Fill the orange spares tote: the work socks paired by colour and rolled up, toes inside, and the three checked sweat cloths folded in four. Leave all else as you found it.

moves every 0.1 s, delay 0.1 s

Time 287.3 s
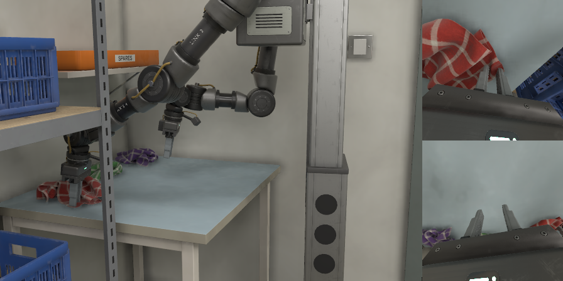C510 R457586671482598501495500400042e540541683 L392608604486599501487499401015e463517577

L501503499500500499497
hold
L501503500501500500497
hold
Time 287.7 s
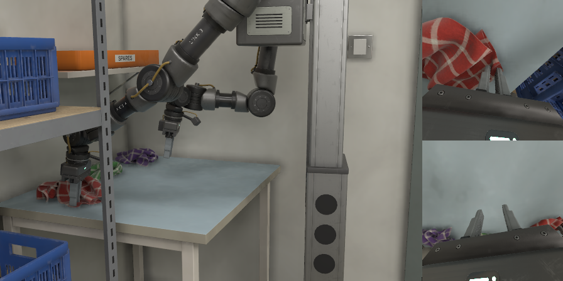C510 R457586671482598501495500400042e540541683 L392608604487599501487500401009e463517577

L501503500500500500497
hold
L501503499500500500497
hold
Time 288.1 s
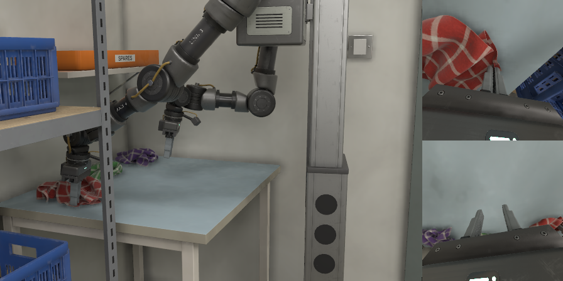C510 R457586671482598501495500400042e540541683 L392608604486599501488500401002e463517577

L501503499
L501503499500500500506
hold
hold
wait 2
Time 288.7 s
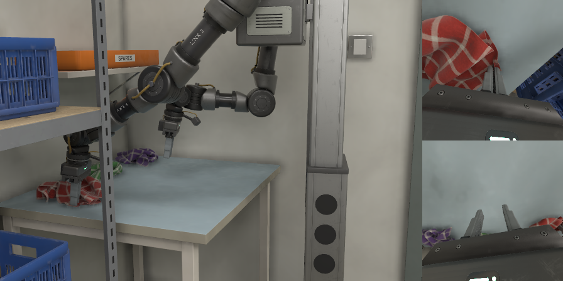C510 R457586671482598501495500400042e540541683 L392608604486599502487500401002e463517577

hold
hold
L501503499500500499504
Re504500504
hold
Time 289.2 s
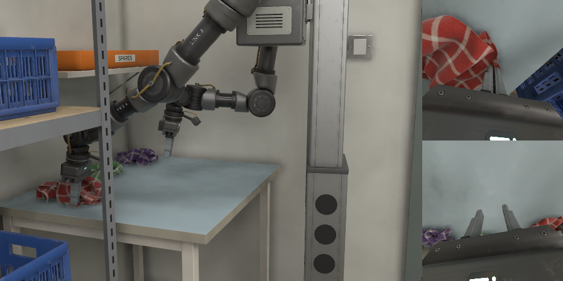C510 R457586671482598501495500400042e540541683 L392608604486599502488500401002e463517577

Re506501508
hold
Re504501509
hold
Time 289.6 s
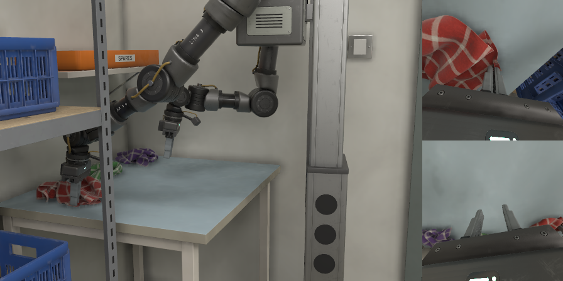C510 R457586671483598501495500400042e542541685 L392608604487599502487500401002e463517577

Re500500509
hold
Re496499508
hold
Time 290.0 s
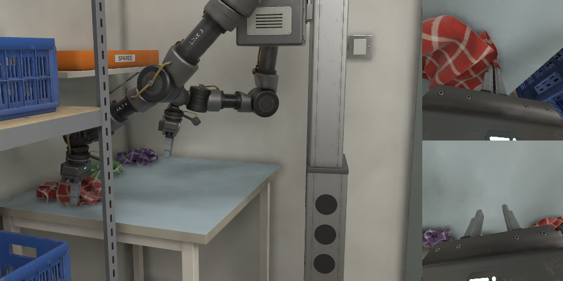C510 R457586671482598501495500400042e542541688 L392608604487599502487500401002e463517577

R500500501500500500493e494499507 L501502499
R502498505501499500500e497499508 L503496501500500501500
R506495511501497500500e503500510 L507487502
R511492520502495501493 L512472505501500502500
